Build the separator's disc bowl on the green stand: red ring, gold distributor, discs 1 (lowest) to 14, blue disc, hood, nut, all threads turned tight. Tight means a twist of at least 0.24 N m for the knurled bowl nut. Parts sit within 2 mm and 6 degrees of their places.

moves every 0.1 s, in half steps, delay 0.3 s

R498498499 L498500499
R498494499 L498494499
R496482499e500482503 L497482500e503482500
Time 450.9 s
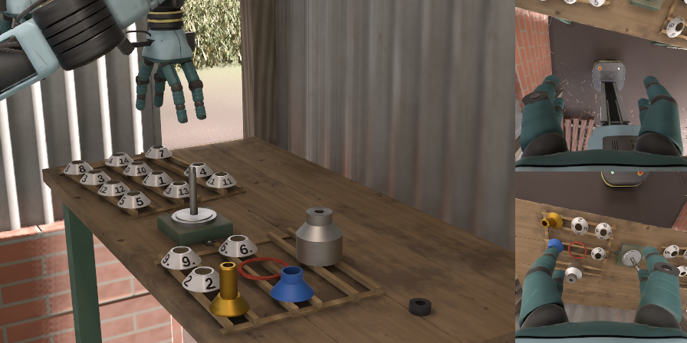C517 R459577579500600500437500578112t519434631i519566631m481566631r481434631e439534506 L387563627500600500564500423112t519566631i519434631m481434631r481566631e315521652

R496462499e500464503 L496462499e502464501
R496444499e500448503 L496444499e502448501
R497432497e499440504 L496432499e503442500
R498432499e499440504 L497432497e504440498
R498436499e499440504 L498436499e504442498
R497440500e499444504 L498442499e503444500
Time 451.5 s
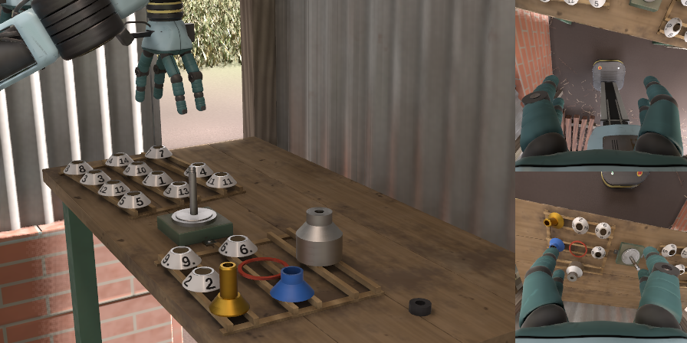C517 R459572579500600500437500578112t519434631i519566631m481566631r481434631e439529506 L387558627500600500564500423112t519566631i519434631m481434631r481566631e315516652

R497450500e500448503 L498450499e502446501
R497464500e503458503 L498466499e500456503
hold
hold
hold
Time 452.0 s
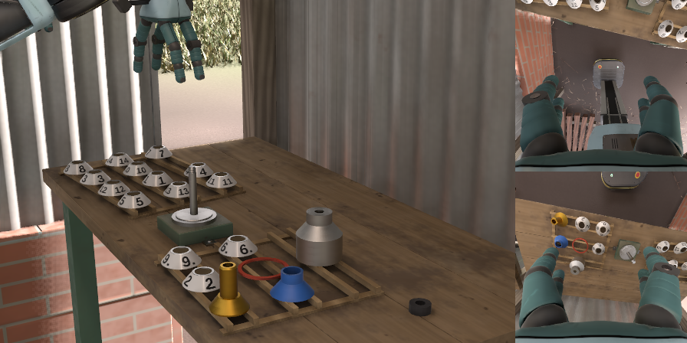C517 R459559579500600500437500578112t519434631i519566631m481566631r481434631e439517506 L387545627500600500564500423112t519566631i519434631m481434631r481566631e316504652

hold
hold
R497498497 L496498499 B505501498
B513502495
B521503491
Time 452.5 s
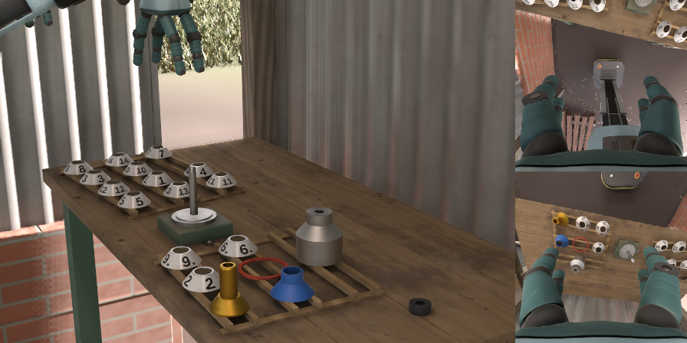C517 R459557579500600500437500578112t519434631i519566631m481566631r481434631e439514506 L387543627500600500564500423112t519566631i519434631m481434631r481566631e316501652

L505502507 B528503488
B536504485
B542505483
B546506481
B549506479
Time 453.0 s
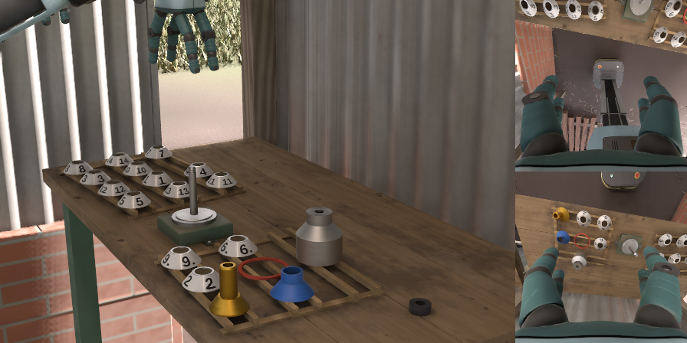C517 R467557582500600500439500579112t519434631i519566631m481566631r481434631e444514510 L396543633500600500561500421112t519566631i519434631m481434631r481566631e324501659

B551506478
B551506479
B550506479
B548506480
B545505481
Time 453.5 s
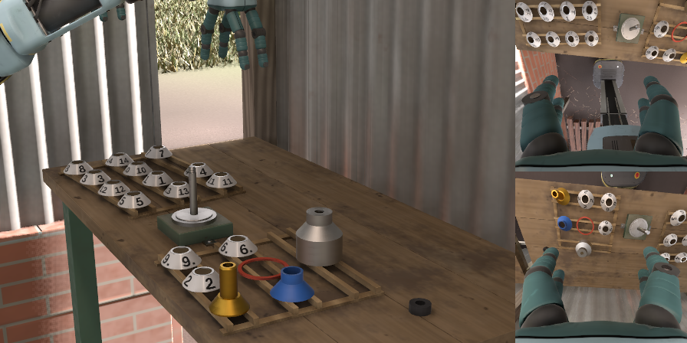C517 R489557591500600500446500584112t519434631i519566631m481566631r481434631e459514519 L422543646500600500555500416112t519566631i519434631m481434631r481566631e351501677

B541505483
B535504485
B527504488
B519503492
B512502495
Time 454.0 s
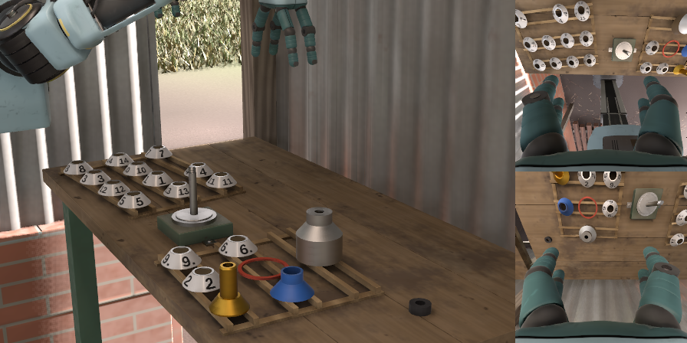C517 R510557596500600500452500588112t519434631i519566631m481566631r481434631e475514527 L447543657500600500549500413112t519566631i519434631m481434631r481566631e379501693

hold
hold
R489524491497484500500t500502500i500498500m500498500r500502500 L491520508500488500500t500498500i500502500m500502500r500497500 B500500500
R483554483494466501500t500505500i500495500m500495500r500505500 L489546522500474500500t500488500i500512500m500512500r500488500
R475596474490440502500 L487584541500452500500t500488500i500512500m500512500r500488500
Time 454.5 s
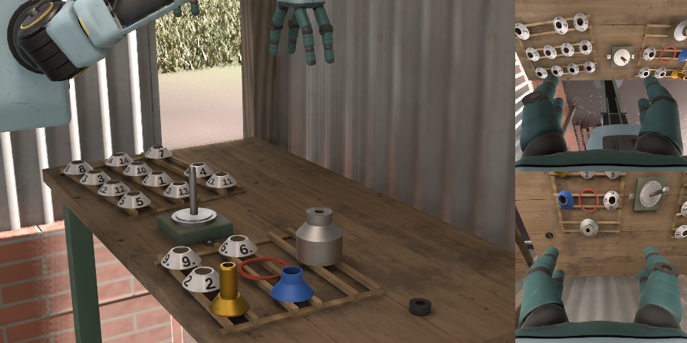C517 R516557598500600500454500589112t519434631i519566631m481566631r481434631e481514529 L454543660500600500547500412112t519566631i519434631m481434631r481566631e389501698

R465628466488420505500t500504500i500496500m500496500r500504500 L481614557500434500500t500489500i500511500m500511500r500489500
R455648458485406506500t500501500i500499500m500499500r500501500 L473632564500424500500t500490500i500511500m500511500r500489500e460540542
R447654454485400506500t500507501i500489502m500489502r500511502 L468640567500418500500t500497501i500505501m500505501r500495501
R446656453485398506500t500502500i500498500m500498500r500502500e506550474 L467642566501416498500t500489501i500517501m500517501r500483501
R449658452485398506500t500507501i500490502m500490502r500510502e507550482 L468644567501416498500t500500499i500501500m500501500r500499500
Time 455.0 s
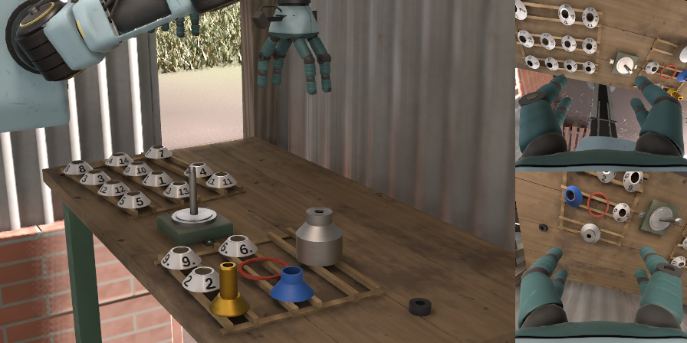C517 R512573593499600494427503568104t519440631i519560631m481560631r481440631e483519526 L452557666500600500569500428089t519552631i519447631m481447631r481553631e386505703

R450660454485398506500t500498499i500503499m500503499r500497499e507548488 L470646568500416500500t500491499i500513499m500513499r500487499e473570540
R452660455485400506500e509550495 L470646568500416500500t500502499i500497499m500497499r500503499e473588542
R458662460485402506500 L470646568500416500500r500504499e473596540
R464658468488410505500e514566514 L470646568501416498500i500494499m500494499e475596531
R474640478492436504500e513566519 L470646568501414498500t500501500e475594524
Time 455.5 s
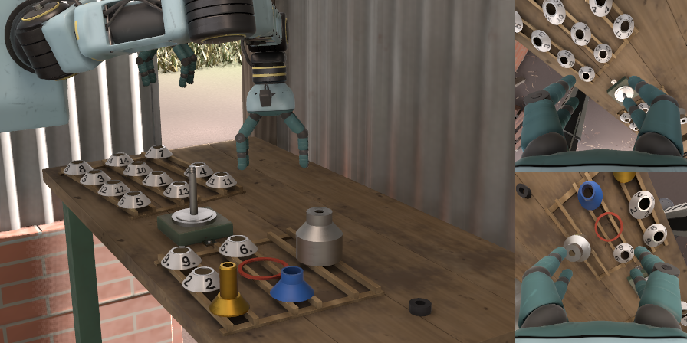C517 R502606583504599484400504503094t519444632i519555633m481555633r481445633e484530520 L446586680500600500598500478067t519543631i519460632m481460632r481540632e379515711

R483612486496464502500 L470646568503416500500e475582518
R491570492 L470644568503424500500e480580512
L471640567503436500500
L473620558501458498500
L479592545501478498500
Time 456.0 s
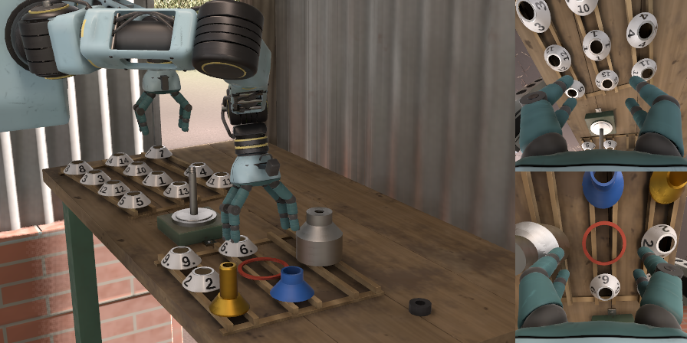C517 R497634578510597480410500456100t519442631i519558632m481558632r481442632e486542523 L441616694500600499593500536075t519546631i519454631m481454631r481546631e373534718

L487556528
hold
hold
hold
hold
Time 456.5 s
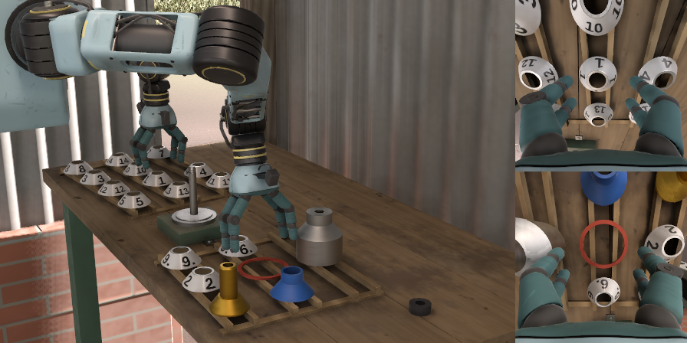C517 R497637578510597480411500455100t519442631i519558632m481558632r481442632e487544524 L437637704500600499582500557075t519546631i519454631m481454631r481546631e371544719

hold
hold
hold
R497498497
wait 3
R495516496
R491536495
R491552495e503534513
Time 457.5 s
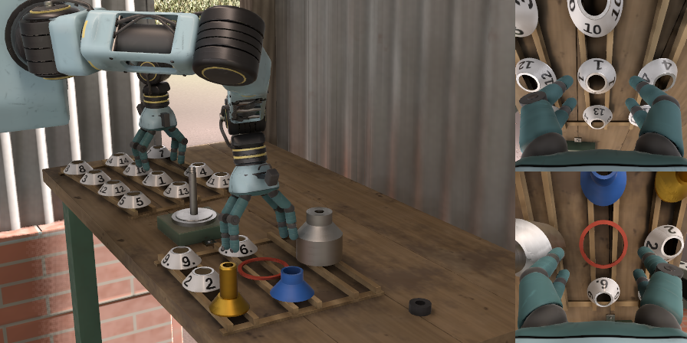C517 R497637578510597480411500455100t519442631i519558632m481558632r481442632e487544523 L437637704500600500582500557075t519546631i519454631m481454631r481546631e371544719

R493558496e501542511
R494550498e501536511
R497538497e499530507 L497498497
R497522497e501514506
Re501508506
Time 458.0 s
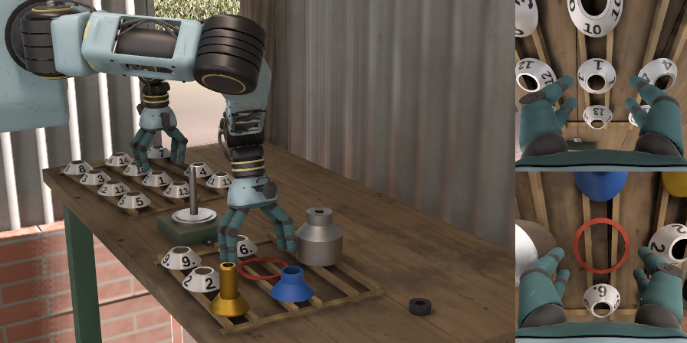C517 R496644578510597480411500455100t519442631i519558632m481558632r481442632e487548525 L437637704500600500582500557075t519546631i519454631m481454631r481546631e371544719

hold
R498500499
R498500499
hold
Rt500506500i500496499m500496499r500504499
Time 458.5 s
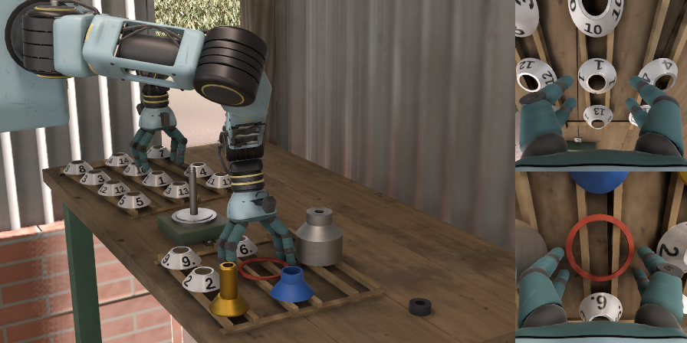C517 R495649577510597480411500455100t519442631i519558632m481558632r481442632e487551526 L437637704500600500582500557075t519546631i519454631m481454631r481546631e371544719

R500500500
R502500501t500505500i500496500m500496500r500504500
hold
R500498500t500506500i500491501m500491501r500509501
Rt500501500i500497500m500497500r500503500
Rt500504501i500494501m500495501r500505501
Rt500508501i500488501m500491501r500509501
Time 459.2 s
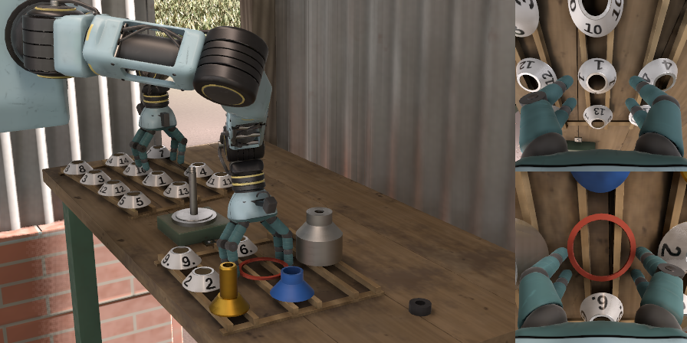C517 R496649578510597480411500455089t519448631i519553631m481553631r481447631e487552526 L437637704500600500582500557075t519546631i519454631m481454631r481546631e371544719

R498484499t500507501i500491501m500493501r500507501
R498460499t500504500i500494501m500498500r500502500
R491428511t500503501i500496501m500504500r500496500
R479402532t500502500i500497500m500506499r500494499
R459390562t500501500i500498500
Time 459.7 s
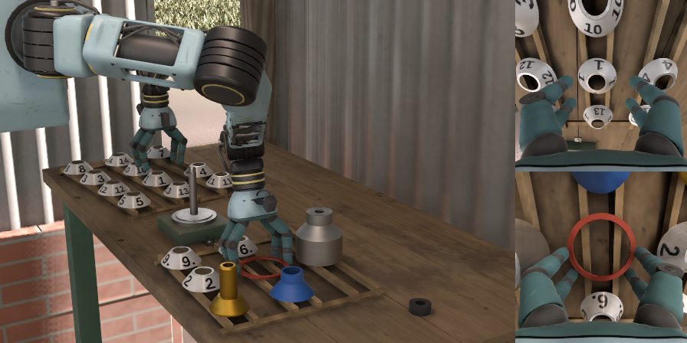C517 R496648578510597480411500455086t519450631i519552631m481543632r481457632e487551526 L437637704500600500582500557075t519546631i519454631m481454631r481546631e371544719

R441392594i500498500m500504499r500496499
R429398615i500498500e521462600
R421402627t500501500i500499500m500503500r500497500
R418408632
R414414636t500500501
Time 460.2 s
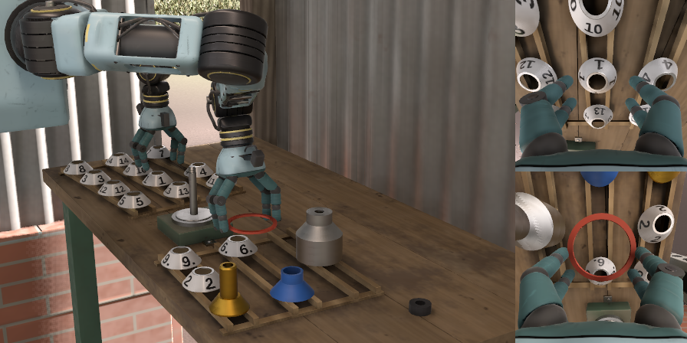C517 R489629588510598481411501455088t519449631i519553631m481549632r481451632e488545527 L437637704500600500582500557075t519546631i519454631m481454631r481546631e371544719

R411432639t500501500i500497501m500499500r500501500
R407456644t500504500i500493501m500495500r500505500
R412480635t500507501i500488502m500490501r500510501
R423496615t500508501i500486501m500489501r500511501
R444504581t500506501i500491501m500495501r500505501 L500498497
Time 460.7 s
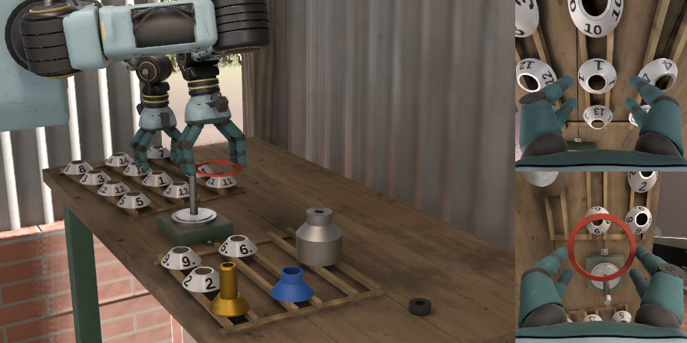C517 R473612616511597480411500455088t519449631i519553631m481551632r481449632e490539553 L437637704500600500582500557075t519546631i519454631m481454631r481546631e371544719

R469504544t500504500i500494501m500502500r500498500
R486504517t500502500i500496500m500506499r500494499
Ri500497500m500506499r500494499
Rt500501500i500498500m500505499r500495499
Ri500499500m500504499r500496499
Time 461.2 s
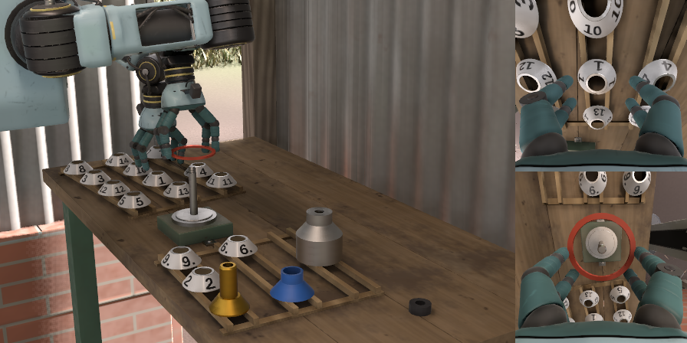C517 R461611635510597479411500455086t519450631i519552632m481544632r481456632e483540576 L436637704500600500582500557075t519546631i519454631m481454631r481546631e371544719

Rm500504500r500496500
Rt500501500
Ri500499500
Ri500498501
R501498496t500503500i500495501m500496500r500504500
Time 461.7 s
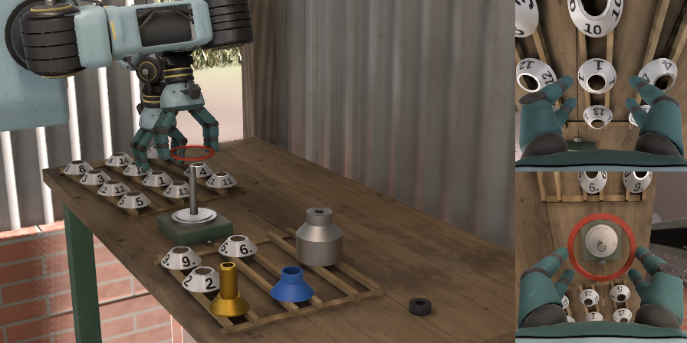C517 R461611635510597480411500455088t519449631i519553631m481551631r481449631e483541577 L437637704500600500582500557075t519546631i519454631m481454631r481546631e371544719

R502498494t500504500i500493501m500494500r500506500
Rt500504501i500492501m500494501r500506501
Rt500505500m500496500r500504500
R498500496t500504500i500494500m500499500r500501500
Rt500503500i500496500m500502499r500498499
hold
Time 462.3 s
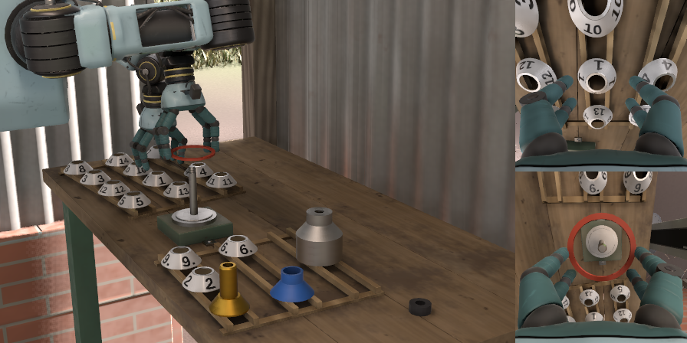C517 R461611635510597480411500455086t519450631i519552631m481547632r481453632e483541576 L437637704500600500582500557075t519546631i519454631m481454631r481546631e371544719

R498502499t500502501i500497501m500503500r500497500
R498520499496500499500
R497540500493500499500t500501500m500502500r500498500
R497566500i500497500
R498584499m500501500r500499500
R498594496
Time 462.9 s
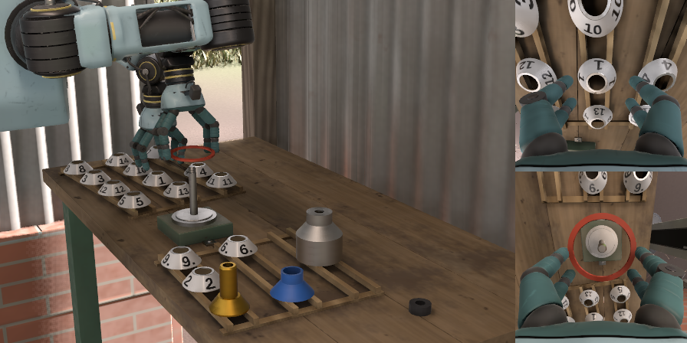C517 R461612635510597480411500455087t519450631i519553631m481549631r481451631e483541577 L437637704500600500582500557075t519546631i519454631m481454631r481546631e371544719

R498592496
R498582496
R500568497
R500550497
R498536499
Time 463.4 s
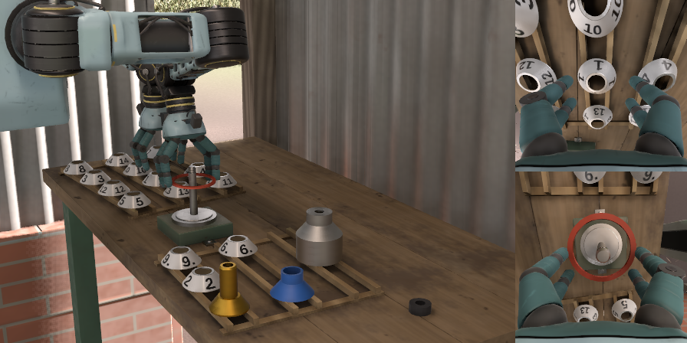C517 R461628635510597476411498455087t519449631i519553631m481550631r481450631e481550580 L437637704500600500582500557075t519546631i519454631m481454631r481546631e371544719

R500520497
R498510496
hold
hold
hold
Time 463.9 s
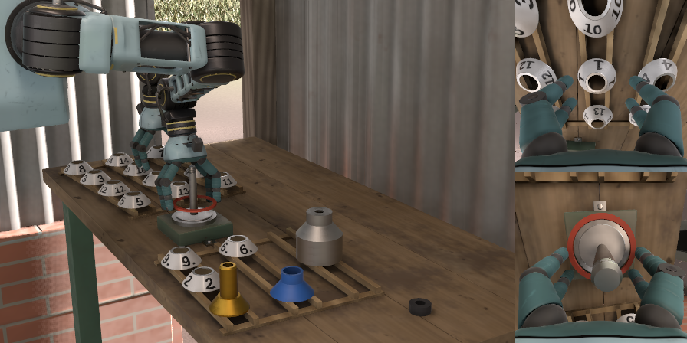C517 R461639635510597477411499455087t519449631i519553631m481550631r481450631e479555582 L437637704500600500582500557075t519546631i519454631m481454631r481546631e371544719

hold
hold
R498498499
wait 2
R497508500
R499516502
R499520502
R500518500
R498512499
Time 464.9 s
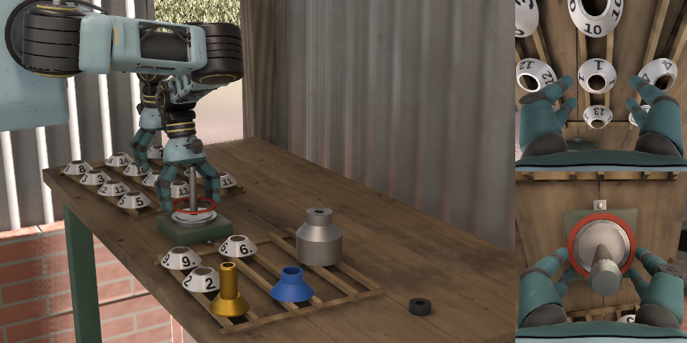C517 R461639635510597477411499455087t519449631i519553631m481550631r481450631e479555582 L437637704500600500582500557075t519546631i519454631m481454631r481546631e371544719

hold
hold
hold
R500504497i500498500
Rt500501500i500499500
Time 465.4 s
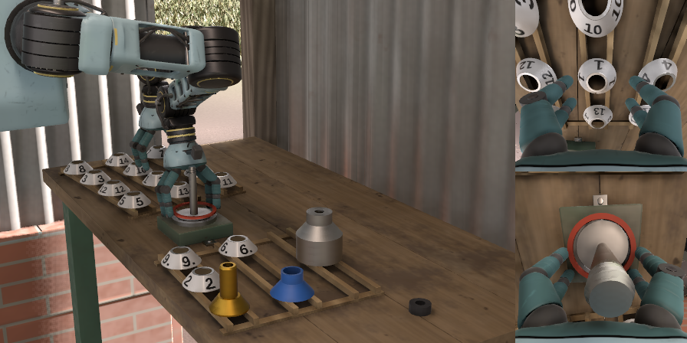C517 R461642636511597477411499455087t519449631i519553631m481550631r481450631e478557583 L437637704500600500582500557075t519546631i519454631m481454631r481546631e371544719

Rt500499500i500501500m500501500r500499500
R498498496t500496500i500503500m500504500r500496500
R499478494t500494500i500505500m500506500r500494500
R503454490t500492500i500506500m500508500r500489500
R516438464t500495500i500504500r500493499
R532436433r500497499e541450438
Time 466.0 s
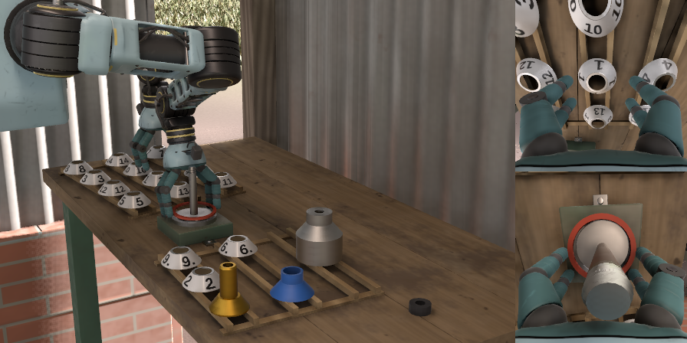C517 R461642636511597478411500455090t519448631i519554631m481551632r481450631e478557583 L437637704500600500582500557075t519546631i519454631m481454631r481546631e371544719

R545448395502500501500e553448398
R554460365503500503500e554452365
R550470345507500504500r500500501e547458336
R541476334511500506500e528462318
R530480328512500507500
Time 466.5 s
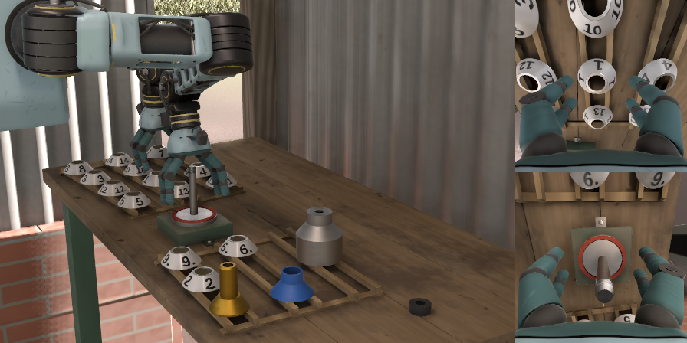C517 R465632628511597478411499455103t519441631i519560631m481559631r481441631e484550573 L437637704500600500582500557075t519546631i519454631m481454631r481546631e371544719

R524482326514500509500
R522482326514500509500
R520484328514502509500
R520484328515502507500
R522486329515500507500
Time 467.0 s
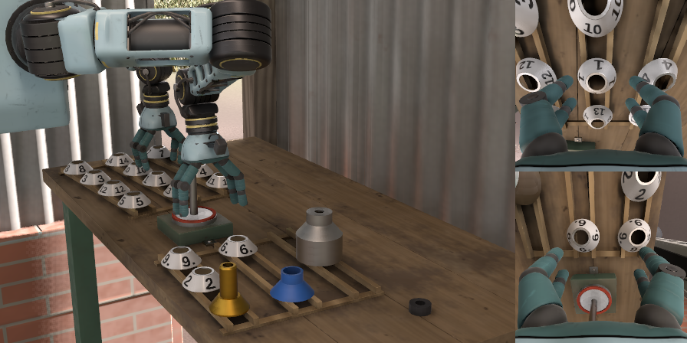C517 R474627596507599486411500455103t519441631i519560631m481559631r481441631e490542536 L437637704500600500582500557075t519546631i519454631m481454631r481546631e371545719

R521490330513500506500
R520498335511500506500e305540365
R516506358
R512510388
R507510428
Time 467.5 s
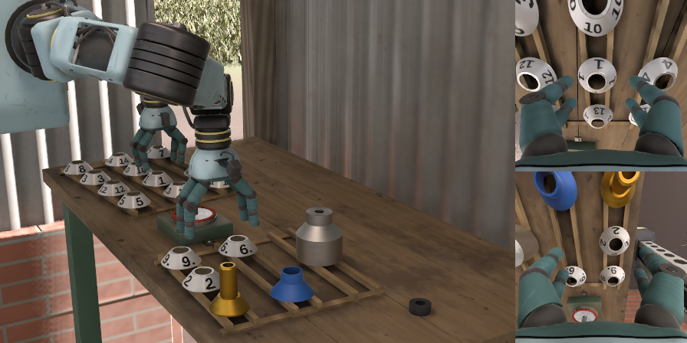C517 R479624561502600497411500455103t519441631i519560631m481559631r481441632e464546491 L437637704500600500582500557075t519546631i519454631m481454631r481546631e371545719

hold
hold
hold
hold
hold
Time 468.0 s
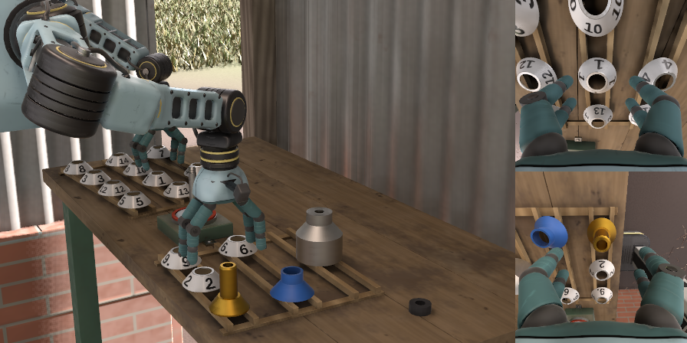C517 R482626541500600500411500455103t519441631i519560631m481559631r481441632e441550480 L437637704500600500582500557075t519546631i519454631m481454631r481546631e371544719

hold
hold
R497500500
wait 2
R499520502t500513501i500487501m500489500r500511500
R499538502
R497546500t500512500i500488500m500490499r500510499
R497542500t500511499i500489499m500490499r500510499
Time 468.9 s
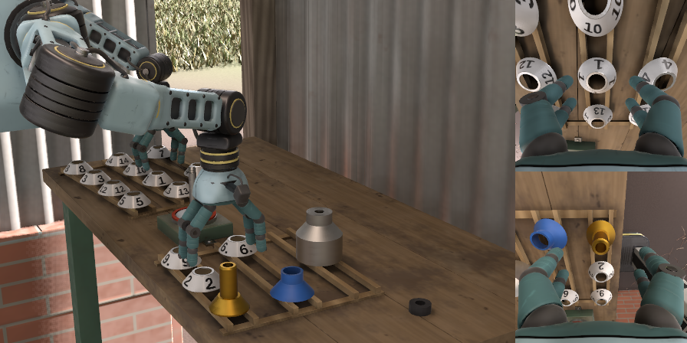C517 R482626540500600500411500455103t519441631i519560631m481559631r481441632e441550480 L437637704500600500582500557075t519546631i519454631m481454631r481546631e371544719

R497528500t500511500i500489500m500489500r500511500
Rt500512500i500488500m500488500r500512500
Rt500510500i500488500m500488500r500512500
Rt500505500i500495500m500490500r500510500
Rt500503500i500495500m500495500r500505500
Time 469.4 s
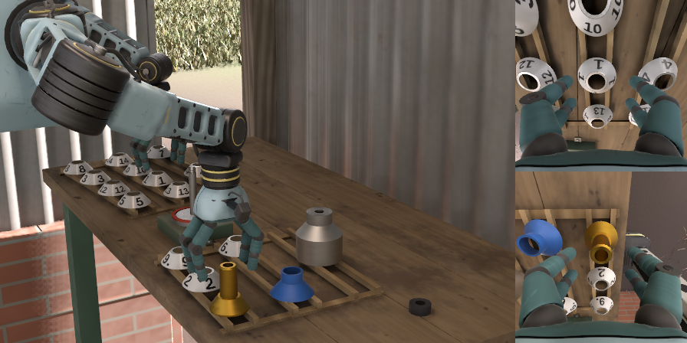C517 R482633541500600500411500455066t519460631i519542631m481543631r481457631e445549481 L437637704500600500582500557075t519546631i519454631m481454631r481546631e371544719

Ri500498500m500499500r500501500
Rt500506499i500491499m500493499r500507499
Rt500501500i500499500m500499500r500501500
Ri500499500m500499500r500501500
hold
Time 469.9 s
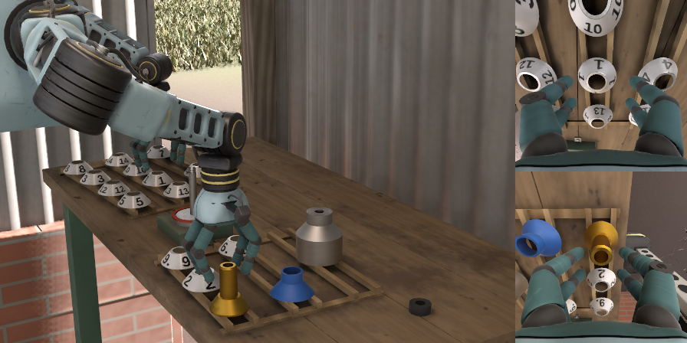C517 R482634541500600500411500455046t519470631i519532631m481532631r481468631e445549481 L437637704500600500582500557075t519546631i519454631m481454631r481546631e371544719

Rt500511500i500489500m500488500r500512500
Rt500506499i500492499m500492499r500508499
Rt500503500i500496500m500497500r500504500
Rt500504500i500495500m500495500r500505500
hold
hold
